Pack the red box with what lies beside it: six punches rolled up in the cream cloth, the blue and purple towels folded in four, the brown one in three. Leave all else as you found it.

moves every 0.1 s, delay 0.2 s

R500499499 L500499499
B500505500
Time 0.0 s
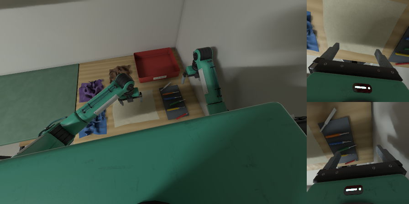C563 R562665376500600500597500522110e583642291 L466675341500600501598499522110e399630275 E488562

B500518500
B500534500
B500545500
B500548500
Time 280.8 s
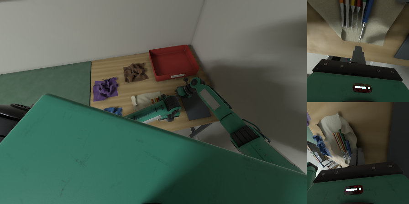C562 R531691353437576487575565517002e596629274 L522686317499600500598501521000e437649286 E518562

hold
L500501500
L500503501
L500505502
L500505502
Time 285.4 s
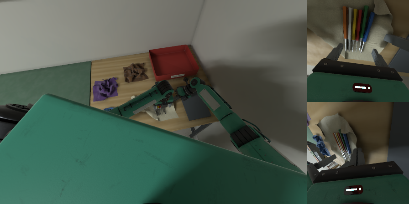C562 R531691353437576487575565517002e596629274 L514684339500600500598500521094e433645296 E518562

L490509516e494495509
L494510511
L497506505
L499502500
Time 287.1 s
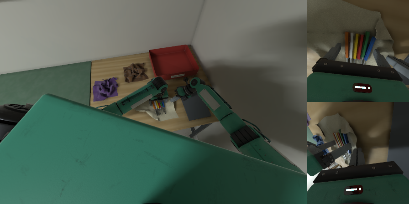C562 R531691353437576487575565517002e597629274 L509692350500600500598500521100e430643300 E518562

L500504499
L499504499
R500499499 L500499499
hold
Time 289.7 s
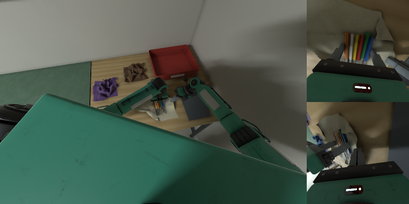C562 R531691353437576487575564517002e596629274 L509693351500600499598500521080e430643299 E518562

hold
hold
L500499499500500500497
hold
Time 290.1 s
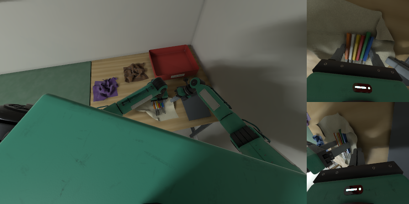C562 R531691353437576487575564517002e596629274 L509694351500600500598500521074e430644299 E518562

hold
hold
L500499499501499500497
L500498499501499501496
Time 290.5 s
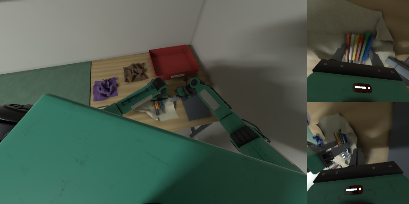C562 R531691353437576487575564517002e596629274 L509694350500600499598500521072e431644299 E518562

hold
L499497500
L499497499
L500497499
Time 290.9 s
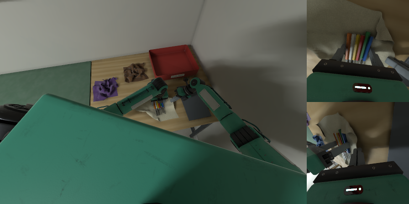C562 R531691353437576487575564517002e596629274 L509693350500600500598500522070e431644299 E518562

L500496499
L500496499
L500496499
L500496499
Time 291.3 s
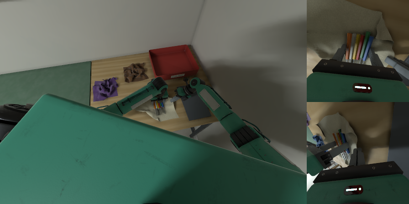C562 R531691353437576487575564517002e596629274 L509692350499600500598500522069e431644299 E518562

hold
L500498499
L500498499
hold
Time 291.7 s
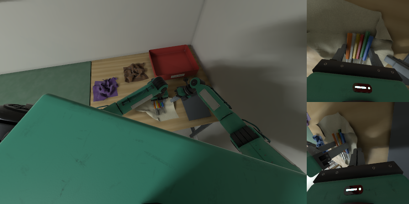C562 R531691353437576487575564517002e596629274 L509691350499600500598500522069e431643299 E518562

L500498499
hold
hold
L500499499500500500497
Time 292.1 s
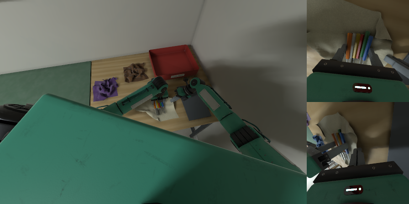C562 R531691353437576487575564517002e596629274 L509691350499600500598500522068e431643299 E518562

L500499499500500500496
hold
L500499500500500500497
hold
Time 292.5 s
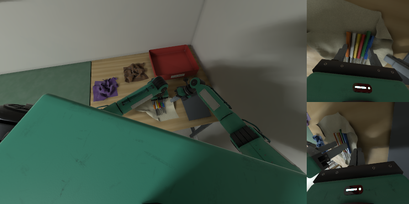C562 R531691353437576487575564517002e597629274 L509691350499600500598501522064e431643299 E518562

L499499499500500500497
hold
L500499499500500500497
hold
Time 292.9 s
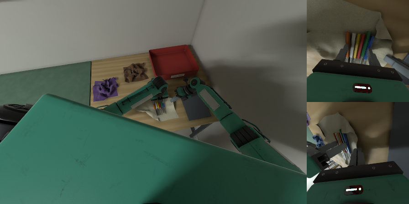C562 R531691353437576487575564517002e596629274 L509691350499600500598501522058e431643300 E518562

L500499499500500500497
hold
L499500499500500500497
hold
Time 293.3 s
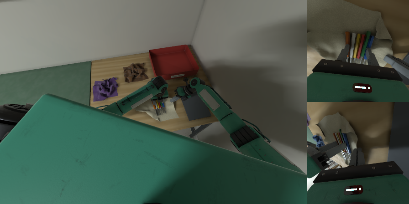C562 R531691353437576487575564517002e596629274 L509691350499600500598501522052e431643300 E518562

L500499499500500500497
hold
L500499499501500500497
L500499500
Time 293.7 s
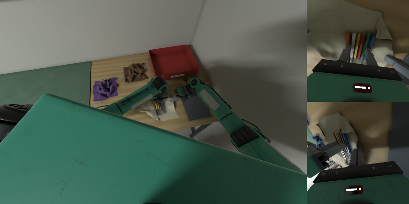C562 R531691353437576487575564517002e596629274 L509691350499600500598501522046e431643299 E518562

L500499499500500500497
hold
hold
hold
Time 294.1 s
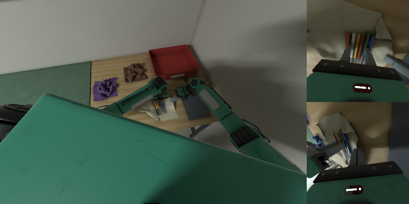C562 R531691353437576487575564517002e596629274 L509691350499600500598501522040e431643300 E518562

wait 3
L499498499
L499497499
L499496499
L499495500
L499495500501501499500
L499495499501503499500
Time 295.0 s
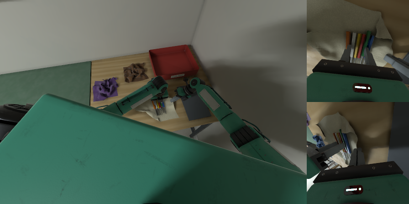C562 R531691353437576487575564517002e596629274 L508690350499600500598501522040e431643299 E518562

L498495498502507498500
L498494499504511498500
L497494499505513497500
L497494499505514497500
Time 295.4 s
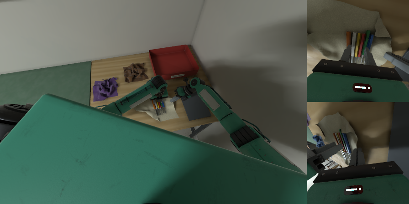C562 R531691353437576487575565517002e596629274 L508688350501600502599498517040e428643300 E518562

L497494499505515497500
L497494499505516496500
L496494498505516496500
L495495498506516496500
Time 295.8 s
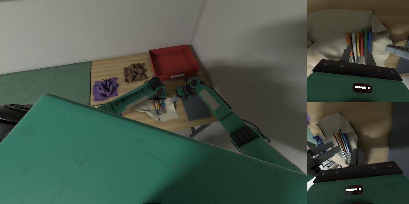C562 R531691353437576487575564517002e597629274 L507686350506599509600494496040e422641300 E518562

L494495498506517496500
L494495498506517496500
L494496498506517496500
L494497498506517496500
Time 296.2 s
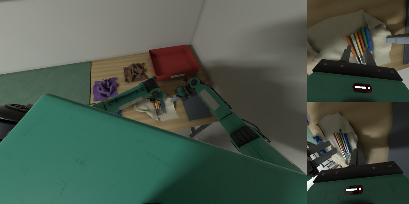C562 R531691353437576487575564517002e597629274 L505684350514598514596490474040e413639301 E518562

L493498499506517496500e477488504
L493499498506517496503
L493500499506517496500
L494501498505517496500
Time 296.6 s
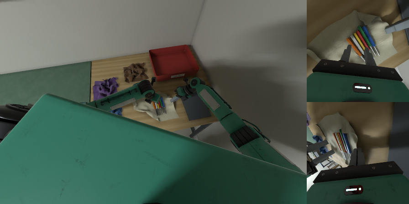C562 R531691353437576487575564517002e597629274 L502683349525595518584488447040e404635301 E518562

L494502498506517496500
L494503498506516496500
L495504499506516496500
L496504498505516497500
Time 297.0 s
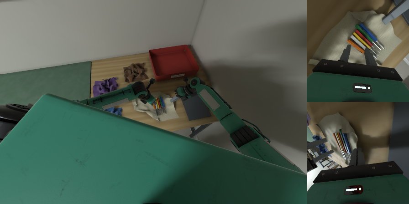C562 R531691353437576487575564517002e597629274 L500684349535592519567490427043e395630301 E518562

L497504498505515497500
L497504499505514497503
L498504499505513497500
L498504499504513497500
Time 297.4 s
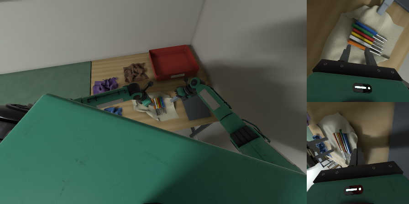C562 R531691353437576487575564517002e597629274 L498686349543589517548494412043e389626302 E518562

L499504499504512497500
L499503499504511497500
L500503499503508498500
L500503499502505499500
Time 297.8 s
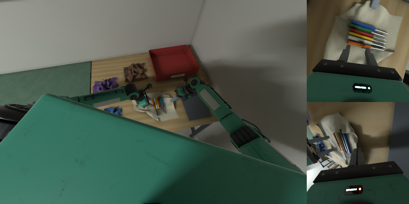C562 R531691353437576487575564517002e597629274 L497688349550585514530498405046e386622303 E518562

L500502498
L500501499
L500500499500500500500
hold
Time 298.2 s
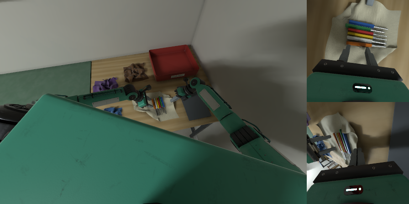C562 R531691353437576487575564517002e597629274 L497689348553584512522500402046e385621304 E518562

hold
L501500499
L502503499
L503504499
L502504499
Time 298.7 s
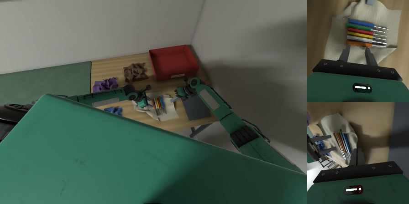C562 R531691353437576487575564517002e597629274 L497690349553584512522500402046e385621304 E518562

L501504499
L500504499
L500504499
L500504499500500500497
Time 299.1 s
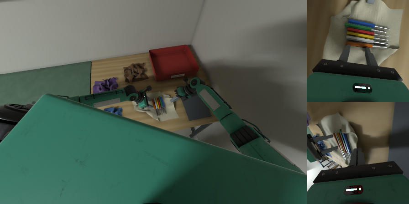C562 R531691353437576487575564517002e597629274 L497692349553584512522500402046e386622304 E518562

L500499499500500500509
hold
hold
hold
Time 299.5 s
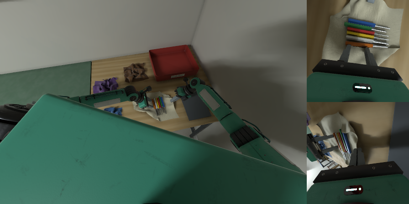C562 R531691353437576487575564517002e597629275 L497692349553584512522500402045e386622304 E518562

hold
hold
R500497500
R499495501
R498494501
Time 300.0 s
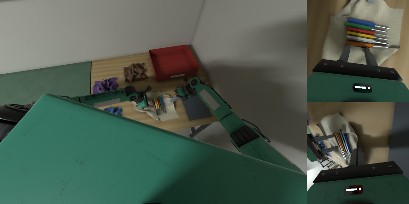C562 R531691353437576487575564517002e597629274 L497692349553584512522500402045e386622304 E518562

R498494499
R498493499
R499493498500500499500
R498493498
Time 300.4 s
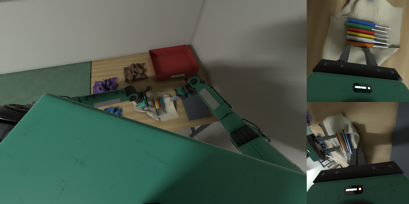C562 R530689353437576487575564517002e597629275 L497692349553584512522500402045e386622304 E518562

R497493498
R497493499
R497492498
R496492498501500500500
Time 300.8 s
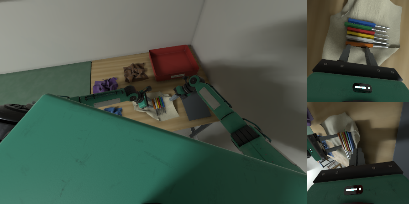C562 R529686353438577487575564517002e597628275 L497692349553584512522500402045e386622304 E518562

R496492498501500499500
R495493498
R495492498
R494493498500500500500
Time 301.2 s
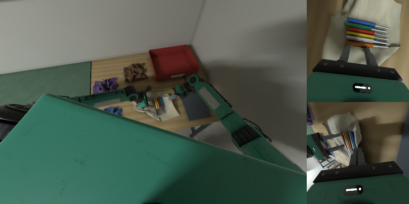C562 R527684352438578487576563517002e598628275 L497692349553584512522500402045e386622304 E518562

R494493498
R493493497500500499500
R493492497
R493493497
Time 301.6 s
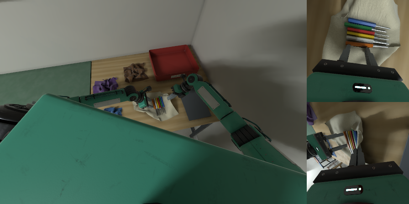C562 R524681352439578487576562517002e597628275 L497692349553584512522500402045e386622304 E518562

R493493497
R492494497
R492494497501500499500
R492494497
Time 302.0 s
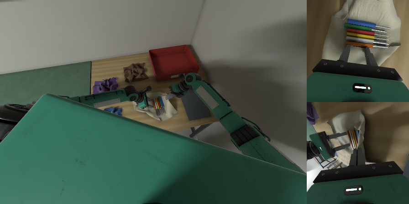C562 R521679351440579487577562517002e597628275 L497692349553584512522500402045e386622304 E518562

R492494497
R492495497500500500500
R492495497
R492495497500500499500
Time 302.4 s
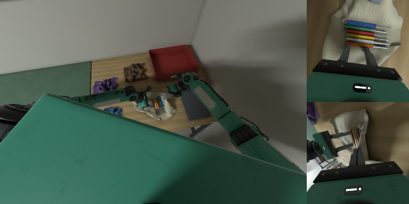C562 R518677350440579488578561517002e596628276 L497692349553584512522500402045e386622304 E518562

R492495497
R492496498
R492496497
R492497497500500500500
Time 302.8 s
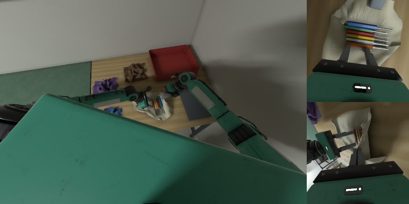C562 R514675349442580488578560517002e594628277 L497692349553584512522500402045e386622304 E518562

R492497497
R492497497501500499500
R493498497
R493498497
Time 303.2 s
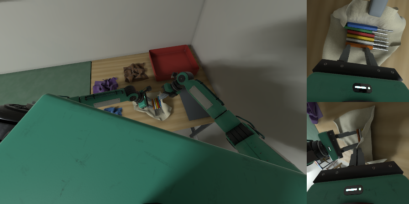C562 R510674349442580488579559517002e593629277 L497692349553584512522500402045e386622304 E518562

R493499497
R493499498500500500500
R493499498
R494499498
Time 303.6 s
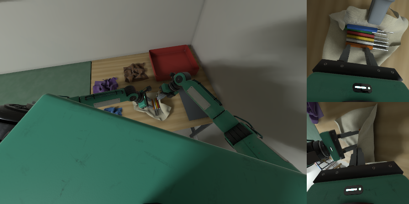C562 R507674348443581488579559518002e591629278 L497692349553584512522500402045e386622304 E518562

R495499497
R495500497500500499500
R495500498
R496500498
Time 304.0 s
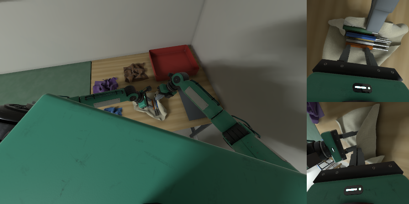C562 R504674347443581488579558518002e590629278 L497692349553584512522500402045e386622304 E518562

R496500498
hold
hold
hold
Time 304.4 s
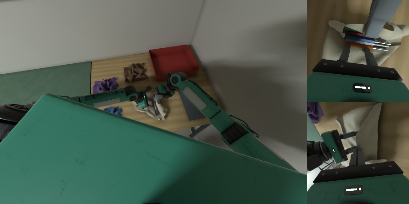C562 R502675347444582488580558518002e588629278 L497692349553584512522500402045e386622304 E518562

hold
hold
hold
hold
hold
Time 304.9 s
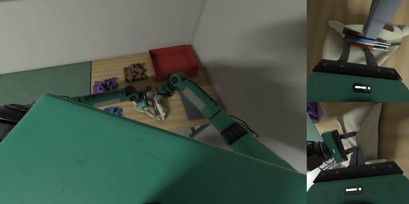C562 R502675347444582488580558518002e588629278 L497692349553584512522500402045e386622304 E518562

hold
L498495497500501500490
L496491496500501500490
L493491495500500500469
L492494495500500500465
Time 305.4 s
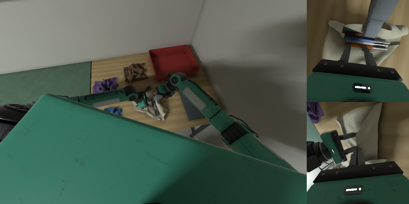C562 R502675347444582488580558518002e588629278 L496691348553584511521500402035e386622304 E518562

L493498495
L495501496
L498504498
L499505499
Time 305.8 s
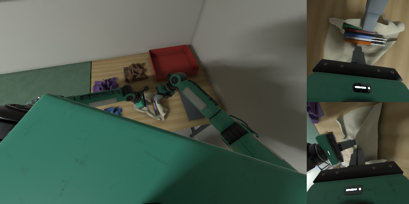C562 R502675347444582488580558518002e588629278 L494690346553584511521500402000e382619303 E518562

L500505499
L501503499
L501501499
hold
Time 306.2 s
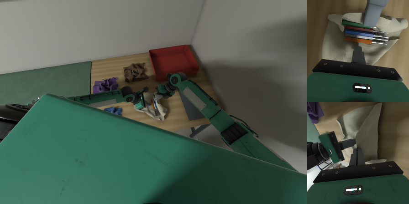C562 R502675347444582488580558518002e588629278 L493692346553584511521500402000e382620302 E518562

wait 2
L501500499
hold
L501500498
L500500498
hold
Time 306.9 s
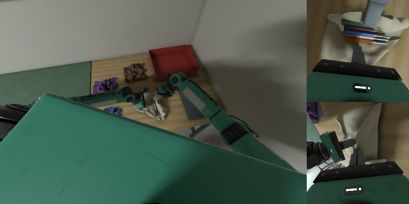C562 R502675347444582488580558518002e588629278 L493692346553584511521500402000e382620302 E518562

L500501499
hold
L500500498
L499500496
L497501493
L496501490
L495500488
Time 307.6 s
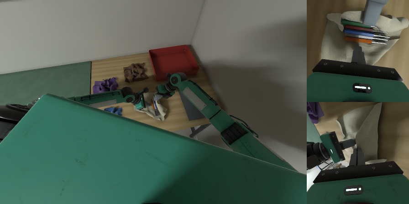C562 R502675347444582488580558518002e588629278 L493693346554584511521500402000e382620302 E518562

L494501488500500501500
L494501488
L494501487
L494501486
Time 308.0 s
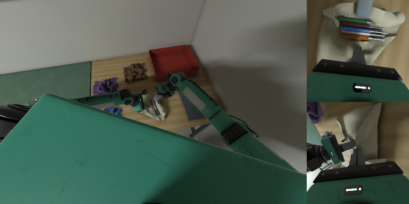C562 R502675347444582488580558518002e588629279 L491693342553584512521500402000e380619300 E518562

L494501486
L494501487
L494501489
L496501490
